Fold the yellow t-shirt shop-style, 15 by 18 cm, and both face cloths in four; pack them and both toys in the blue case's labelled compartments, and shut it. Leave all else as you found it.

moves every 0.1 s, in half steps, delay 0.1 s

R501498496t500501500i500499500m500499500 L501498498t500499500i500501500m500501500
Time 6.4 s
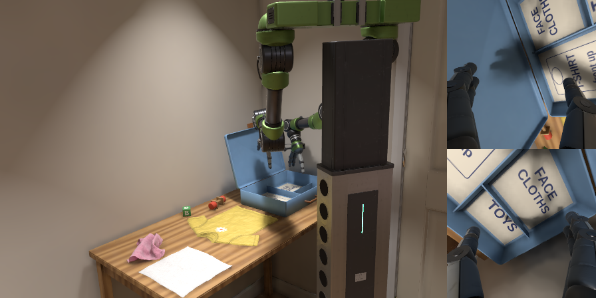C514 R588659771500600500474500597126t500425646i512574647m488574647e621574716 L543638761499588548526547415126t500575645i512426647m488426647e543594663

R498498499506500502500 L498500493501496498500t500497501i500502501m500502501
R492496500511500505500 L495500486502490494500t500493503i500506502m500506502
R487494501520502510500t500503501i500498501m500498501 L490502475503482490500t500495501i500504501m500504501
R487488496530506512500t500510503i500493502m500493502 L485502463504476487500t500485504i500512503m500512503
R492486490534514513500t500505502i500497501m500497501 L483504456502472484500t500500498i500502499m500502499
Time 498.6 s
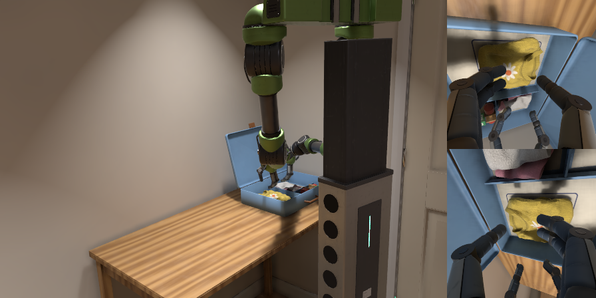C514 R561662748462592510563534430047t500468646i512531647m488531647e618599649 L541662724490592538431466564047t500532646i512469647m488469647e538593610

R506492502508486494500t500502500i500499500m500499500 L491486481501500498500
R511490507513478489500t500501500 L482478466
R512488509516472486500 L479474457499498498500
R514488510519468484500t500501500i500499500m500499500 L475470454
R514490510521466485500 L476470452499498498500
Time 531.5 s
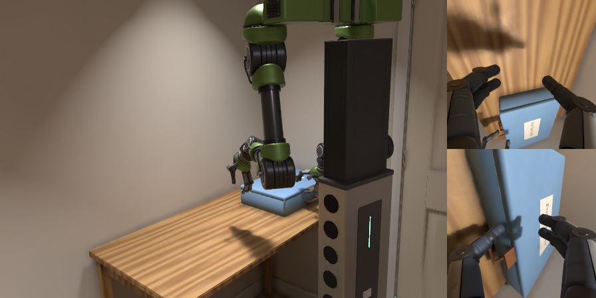C514 R584661706444562555457421544055t500463645i512536646m488535646e632591603 L505641657487596525441473576067t500543646i512459647m488459647e534593544

R494464490501498504500t500496500i500504500m500504500 L498490491t500504500i500496500m500496500
R492464490t500493500i500507500m500507500 L498490491t500505500i500494500m500494500
R492466490501498504500t500497500i500504500m500504500 L498488491t500504500
R491464489t500493500i500507500m500508500 L498488491t500505500i500495500m500494500
R491466487503498505500t500496500i500504500m500504500 L498488491t500504500i500496500
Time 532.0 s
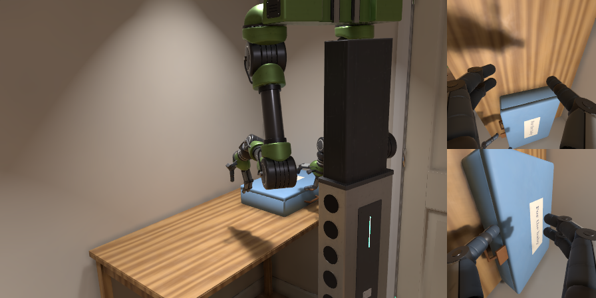C514 R582653704442560555458420544070t500456645i512543646m488543647e633590600 L505639655488596525441473576081t500549646i512452647m488452647e534592543

R491466487t500492500i500508500m500508500 L498488491t500505500i500495500m500495500
R492466490t500496500i500504500m500503500 L498488491t500505500i500495500m500496500
R492466490501500502500t500493500i500507500m500507500 L498490491t500505500i500495500m500495500
R492464490503500503500t500496500i500504500m500504500 L498490493t500505500i500495500m500495500
R492466490503500505500t500493500i500507500m500507500 L498490493t500505500i500495500m500495500
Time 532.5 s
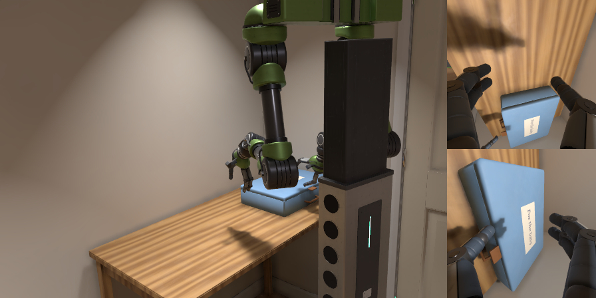C514 R580646702441558555460419542087t500447646i512551647m488551647e636588598 L504636653488596525441473576094t500556646i512445647m488445647e535592541

R492466490503500505500t500496500i500504500m500504500 L498488493t500505500i500495500m500495500
R492466490503500505500t500494500i500507500m500507500 L498488491t500505500i500495500m500495500
R491466487503500503500i500504500 L498488491t500505500i500495500m500495500
R491466487503500503500t500493500i500507500m500507500 L498490491t500504500i500495500m500495500
R491468487503500503500t500496500i500504500m500504500 L498488493t500505499i500495499m500495499
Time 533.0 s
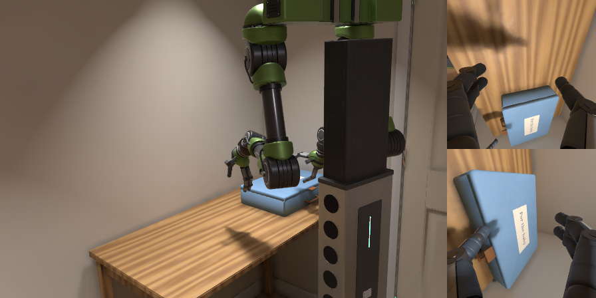C514 R578638699439555557462417540103t500440646i512559647m488559647e639586596 L504634652488596525441473576110t500564646i512437647m488438647e536591540

R491468487503500503500t500494500i500507500m500506500 L498488493i500496499m500496499
R491466489503500503500t500496500 L498488493t500505500i500495500m500495500
R491466489503500503500t500494500i500506500m500506500 L498490491t500504500i500496500m500496500
R491466489503498505500m500504500 L498490491m500497500
R489468487503498505500t500494500i500505500m500506500 L498490491t500504500i500497500m500496500
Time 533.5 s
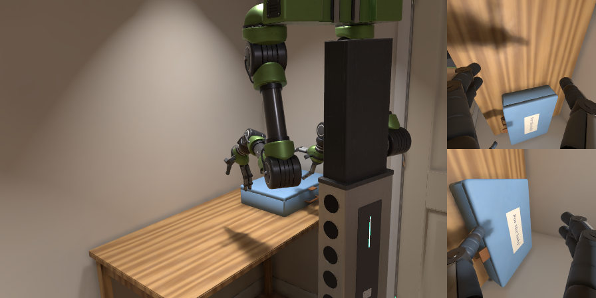C514 R576631697438553558464415538120t500431646i512568647m488568647e644584594 L503632650488596525441473576123t500571645i512430647m488431647e537591539

R489468487503500505500i500504500 L498490491t500504500i500496500m500496500
R491474489503500503500t500496500i500504500m500504500 L498492493
R494480492 L499492496
R497488495
hold
